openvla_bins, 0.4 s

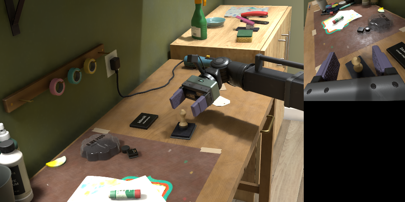R 95 13 1116, -66 59 -46, -70 -26 67, 70. Camera 584, -8 -90 -43

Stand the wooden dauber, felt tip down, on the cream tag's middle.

125 100 115 129 128 127 190
